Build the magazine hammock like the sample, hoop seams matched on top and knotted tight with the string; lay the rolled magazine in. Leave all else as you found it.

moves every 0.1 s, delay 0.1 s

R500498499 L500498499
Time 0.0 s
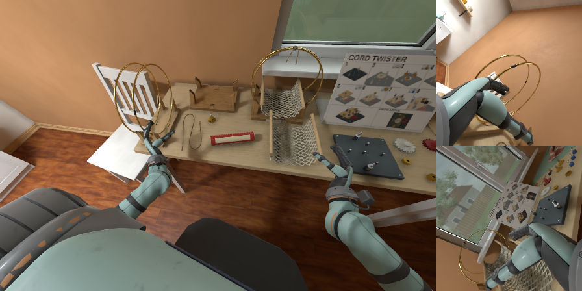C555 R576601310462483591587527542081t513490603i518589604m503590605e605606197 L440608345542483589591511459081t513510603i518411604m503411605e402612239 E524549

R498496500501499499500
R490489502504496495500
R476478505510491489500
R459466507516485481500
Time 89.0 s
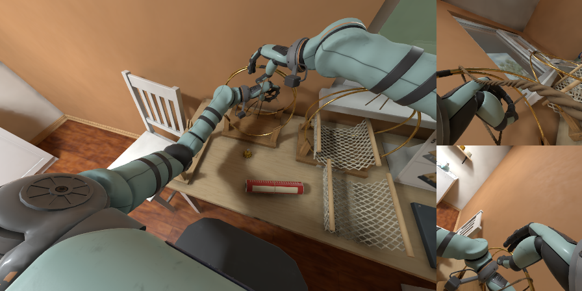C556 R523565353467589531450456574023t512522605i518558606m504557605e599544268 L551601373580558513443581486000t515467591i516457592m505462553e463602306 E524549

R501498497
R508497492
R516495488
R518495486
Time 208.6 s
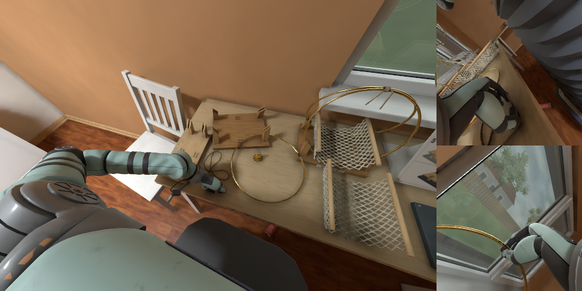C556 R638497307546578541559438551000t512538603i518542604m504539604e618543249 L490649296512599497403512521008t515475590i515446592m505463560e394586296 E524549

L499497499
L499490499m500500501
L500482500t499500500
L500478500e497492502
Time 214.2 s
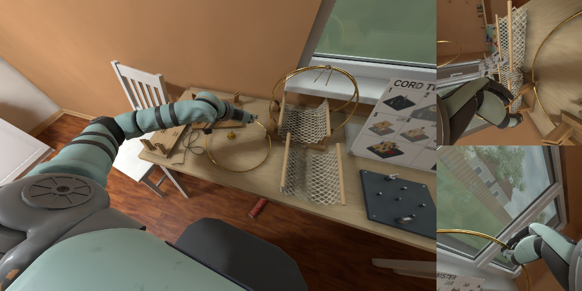C556 R637497307546578541559438551000t511538603i518542604m503540604e618544249 L520608354524567570406500533030t513482604i517439605m503439605e417581317 E524549

B473445499
B476450499
B479457499
B483464499
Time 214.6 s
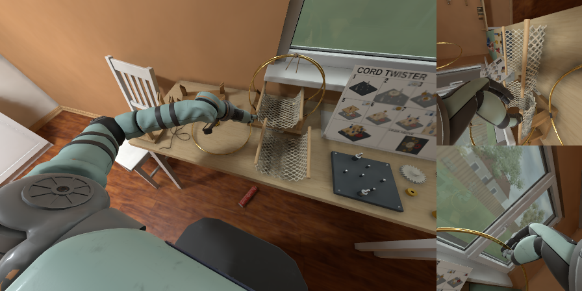C555 R638498307546578541560438551000t511538603i518542604m503540604e617544250 L519608355524567570405499533030t513482604i517439605m503439605e416581318 E524549

B487473500
B492482500
B496492500
hold
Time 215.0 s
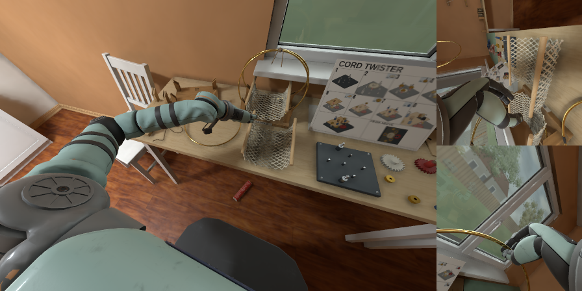C555 R637498308546579541560438551000t511538603i518542604m503540604e617544250 L519608355524567570405499533030t513482604i517439605m503439605e416581318 E524549

hold
hold
hold
hold
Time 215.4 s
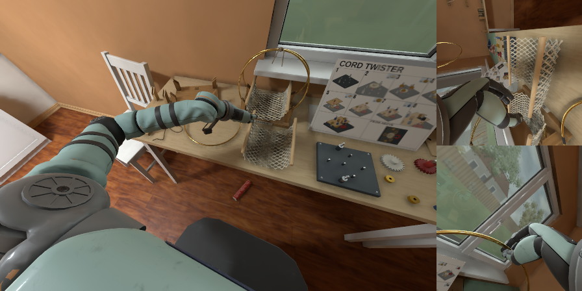C556 R638497307546578541559438551000t511538603i518542604m503540604e618543248 L520608355524567570405500533030t513482604i517439605m503439605e417581316 E524549

hold
hold
hold
L502510495
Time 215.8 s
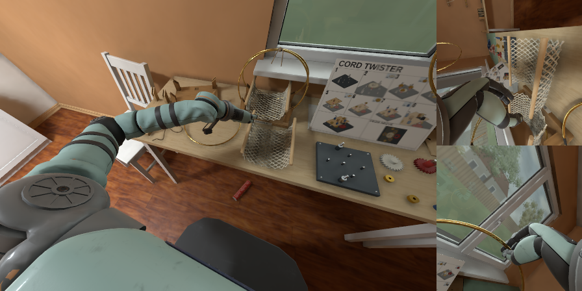C556 R638497307546578541560438551000t511538603i518542604m503540604e617544249 L519608355524567570405500533030t513482604i517439605m503439605e416581317 E524549

L507522490
L509529489
L509530491
L508525499
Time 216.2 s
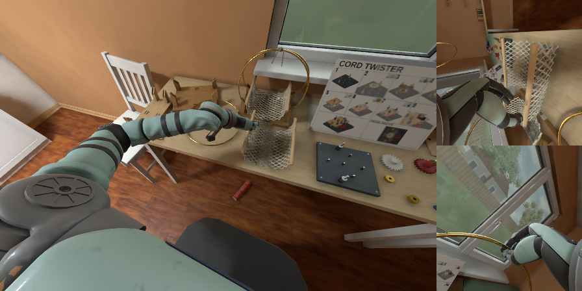C556 R638497307546578541559438551000t511538603i518542604m503540604e618544249 L522615352524567570405500533030t513482604i517439605m503439605e419587314 E524549

L506519508
L505515513
L504512513
L502506507
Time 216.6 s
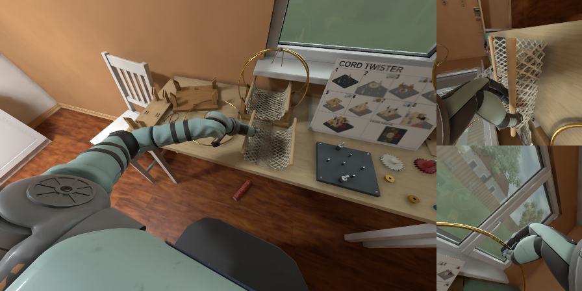C556 R638497307546578541559438551000t511538603i518542604m503540604e618544249 L526627354524567570406500533030t513482604i517439605m503439605e423592313 E524549

hold
L499498499
Lt500498500i500502500m500503500
Lt500496500i500504500m500505500
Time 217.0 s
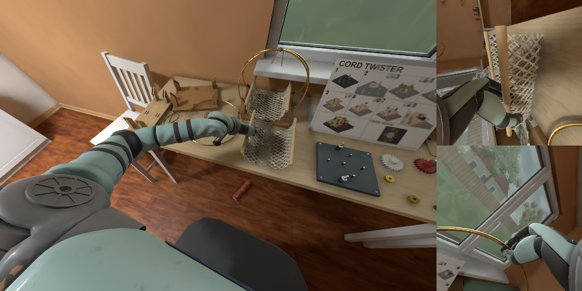C556 R638497307546578541559438551000t511538603i518542604m503540604e617544249 L526629356524567570406500533030t513482604i517439605m503439605e424592314 E524549

hold
Lt500496500i500504500m500505500
Lt500497500i500504500m500505500
Lt500497500i500504500m500505500
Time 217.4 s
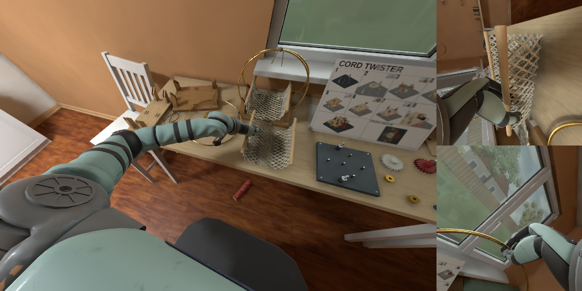C556 R638497307546578541559438551000t511538603i518542604m503540604e618544249 L526629357524567570405500533023t513479604i517442605m503443605e424592314 E524549

Lt500497500i500504500m500505500
Lt500497500i500504500m500505500
Lt500497500i500504500m500501500
Lt500496500i500504500m500499500
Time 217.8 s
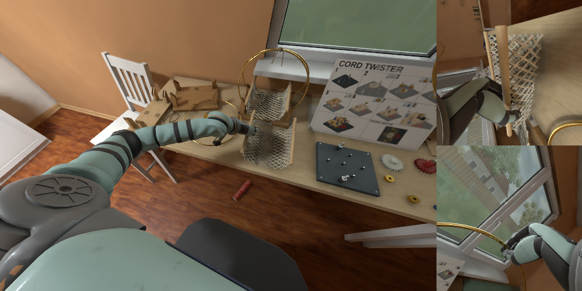C556 R638497307546578541559438551000t511538603i518542604m503540604e618544249 L526629357524567570405500533015t513476604i517447605m503449605e424592314 E524549

Li500504500
Lt500496500i500505500
Lt500496500i501500500
Li500499500
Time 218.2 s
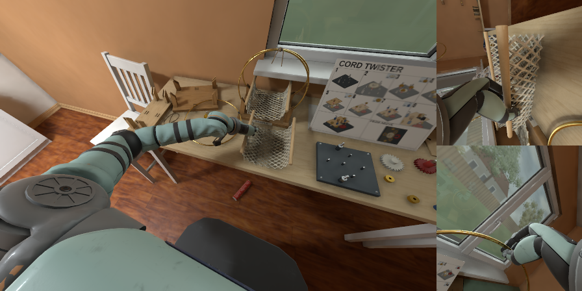C556 R638497307546578541559438551000t511538603i518542604m503540604e618544249 L526629357524567570405500533009t513471604i517451605m503448606e424592314 E524549

Lt499496500
Lt500496500
Lt500496500
Lt501489496i500509497m500505498
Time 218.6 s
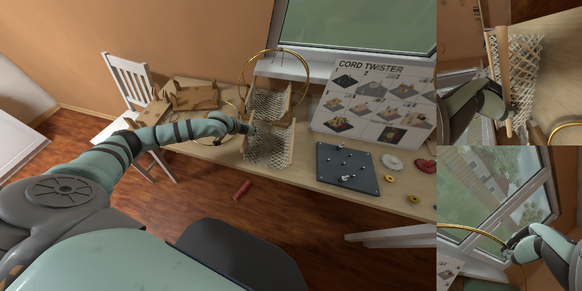C556 R638497307546578541559438551000t511538603i518542604m503540604e618544249 L526629357524567570405500533006t513468605i518450606m503448606e424592314 E524549

Lt503478489i499518493m500509496
Lt504469481i499524488m501512494
hold
Li499524488
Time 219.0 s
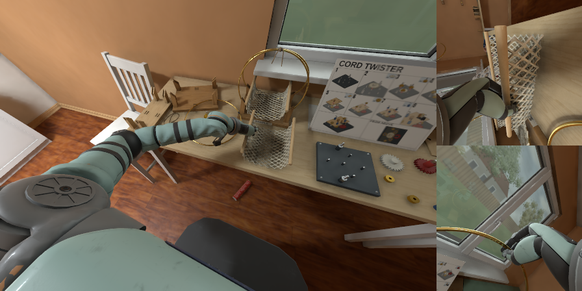C556 R638497307546578541559438551000t511538603i518542604m503540604e617544249 L526629357524567570405500533001t513465604i517452605m503451604e424592314 E524549

Lm500510496
hold
hold
L498491495501500503500
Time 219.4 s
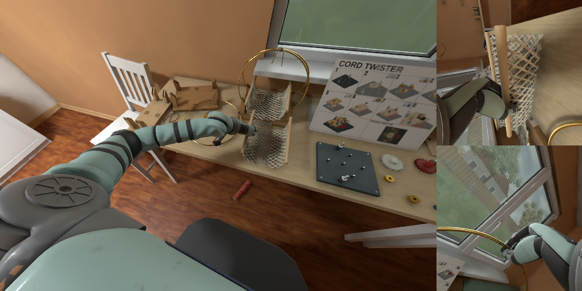C556 R638497307546578541559438551000t511538603i518542604m503540604e618544249 L526628357524567570406500533000t513464603i517452605m504452604e424592314 E524549

L497484491503500507500
L497480489504499509500
L497479489504499510500
L497479489504500512500
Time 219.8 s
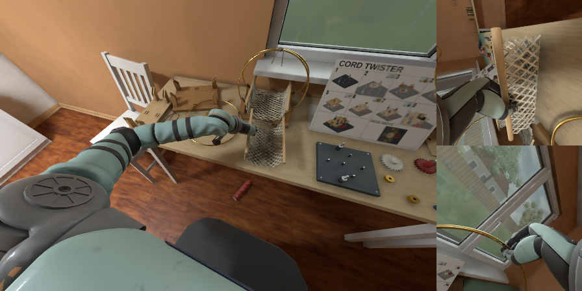C556 R638497307546578541559438551000t511538603i518542604m503540604e618544249 L525624354520566572406493533000t513464603i518452605m504452605e425590315 E524549

L496478489504500515500t505473484i498523487m500511494
L496477489505500516500
L497476489505500517500m500513492
L496476488505500517500
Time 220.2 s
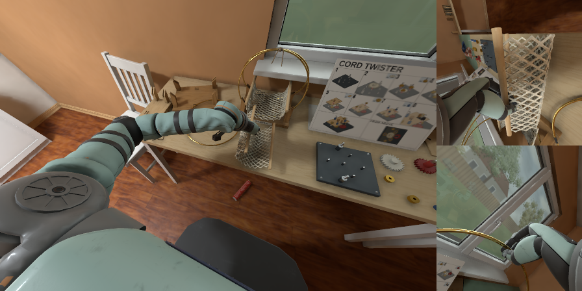C556 R638497307546578541559438551000t511538603i518542604m503540604e618544249 L523614349504563577410469530000t511463602i518454605m504450606e429583320 E524549

L496476488506500517500
L496476488506500517500
L496475489505500517500
L496474489505500517500
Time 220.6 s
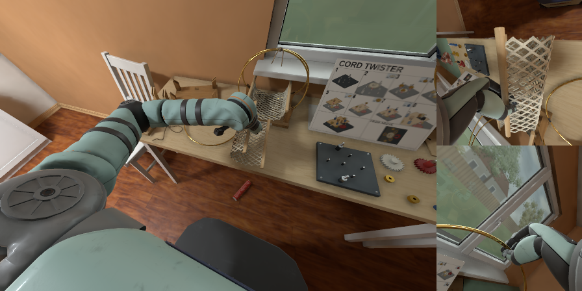C556 R638497307546578541559438551000t511538603i518542604m503540604e617544249 L521604345489555583421444527000t511463602i518454605m503450605e438573326 E524549

L496474488505500517500
L496475488505500517500t508474484i498521488m501513494
L497477489505499516500
L497481492504499513500
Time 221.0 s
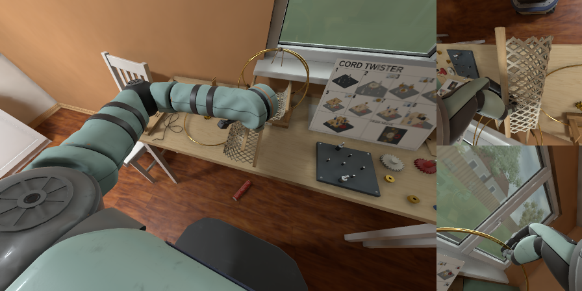C556 R638497307546578541559438551000t511538603i518542604m503540604e617544249 L519594340477544587438424522000t511463603i518454605m503451605e448561330 E524549

L497485494503499509500e514484501
L498491496e507494500
L498496498500500501500
Li499523487m501510494
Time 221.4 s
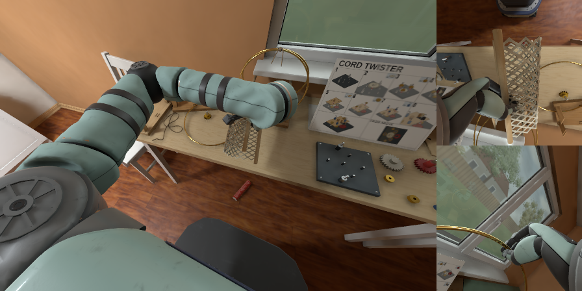C556 R638498307546578541560438551000t511538603i518542604m503540604e617544249 L518587338470535589449415517000t513462603i517453605m503453604e454553331 E524549

hold
L499499499
L500502500499500496500
L500505502497500491500
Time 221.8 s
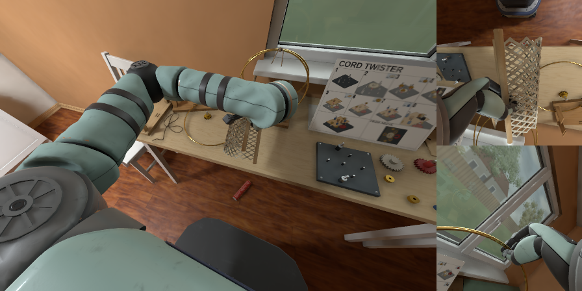C556 R638498307546578541559438551000t511538603i518542604m503540604e617544249 L518588338471536589450415517000t513463603i517453605m503453604e454553330 E524549

L500507504496500487500
L500509505495500485500t505474485m501509495
L500510505494500484500
L500510505495500484500
